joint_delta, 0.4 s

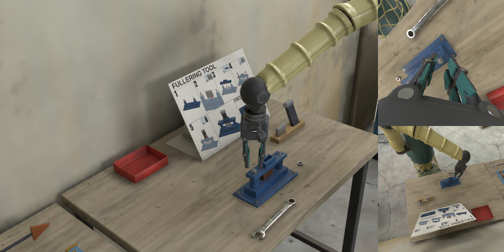R joints 143 -4 44 91 -26 -60 122, 685 168 138, 0 -1 -100, 94 35 0, 27. Torso joints 455. Base. Camera 223 1330 988, 44 -74 -50, -87 -48 -5

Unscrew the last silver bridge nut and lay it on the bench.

R533446432506602540752500 B500500500
